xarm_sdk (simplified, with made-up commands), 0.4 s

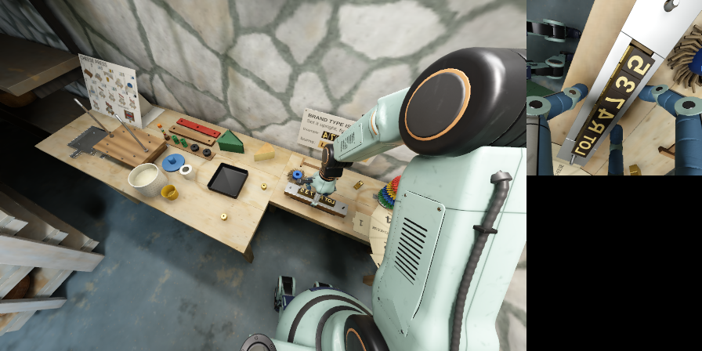R 400 55 53, -3 0 -100, 96 -28 -3, 67, tips 0 -45 147, 35 21 146, -31 22 146. Base. Camera 41 221 717, 53 9 -84, 16 -99 0
arm.set_servo_cartesian([399.7, 55.1, 52.8, -178.2, 0.5, 73.7])
arm.set_gripper_position(399)
arm.move_thumb(0.0, -44.9, 147.2)
arm.move_index(35.3, 20.8, 145.8)
arm.move_middle(-31.4, 21.8, 145.7)
base.move(0.0, 0.0, 0.0)

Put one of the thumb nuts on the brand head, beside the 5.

arm.set_servo_cartesian([399.4, 55.1, 52.8, -178.1, 0.5, 73.7])
arm.set_gripper_position(488)
arm.move_thumb(0.0, -48.7, 146.8)
arm.move_index(42.0, 24.8, 146.9)
arm.move_middle(-41.7, 24.2, 146.1)
base.move(-0.1, 0.0, 0.0)
